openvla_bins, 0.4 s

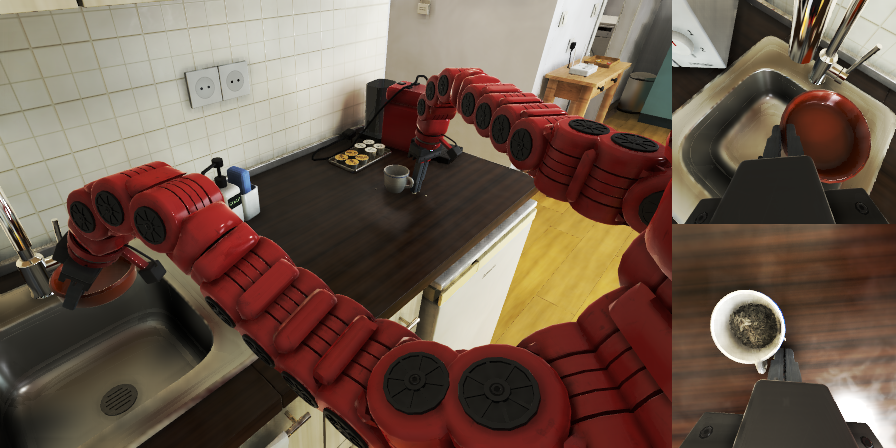R 217 -100 1100, -8 75 66, 82 -32 48, 1. L -406 114 626, -57 59 57, 6 -67 74, 7. Camera 1459, 1 -82 -57

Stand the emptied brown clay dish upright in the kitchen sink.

135 133 121 125 112 115 17 128 128 128 128 128 128 0
